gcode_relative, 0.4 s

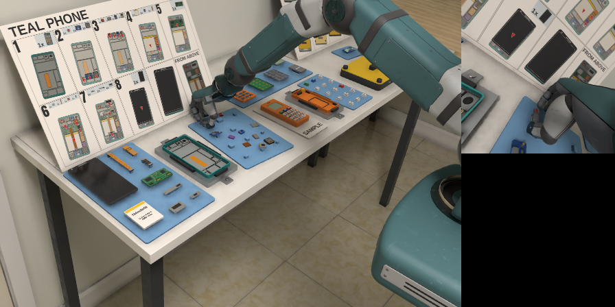R 756 -84 799, 1 4 -100, 98 -20 0, 7, tips 18 31 106, 18 62 108, 6 44 75. Base. Camera -9 740 1507, 51 -64 -58, -75 -66 7

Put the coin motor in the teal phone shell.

G91 G1 X0.0 Y0.0 Z-0.9 A0.0 B0.0 C0.0 S0.0
M100 (thumb) -0.1 5.1 -0.1
M100 (index) 0.4 -5.2 -0.2
